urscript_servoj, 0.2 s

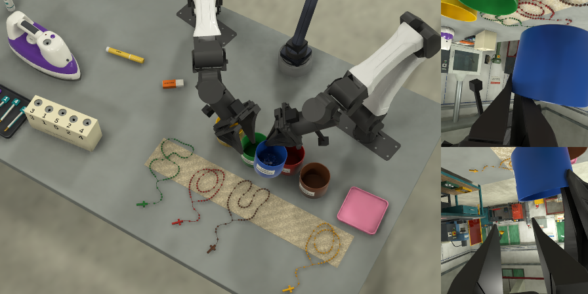R joints 45 34 55 42 56 -31, 400 149 1068, 4 84 -54, -100 1 -6, 41. L joints 10 -35 141 17 57 -21, 331 171 1016, 60 -66 -45, 75 66 3, 6. Camera 1095 732 2630, -36 -35 -87, -66 75 -2
servoj([0.7848, 0.5951, 0.9657, 0.7305, 0.9717, -0.5334]) # right
rq_move(117) # right
servoj([0.1758, -0.6035, 2.4548, 0.2913, 0.9948, -0.3732]) # left
rq_move(235) # left

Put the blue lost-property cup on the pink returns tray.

servoj([0.7275, 0.4923, 1.0531, 0.7670, 0.9305, -0.5788]) # right
rq_move(101) # right
servoj([0.0393, -0.6987, 2.4764, 0.3885, 0.9494, -0.4023]) # left
rq_move(244) # left
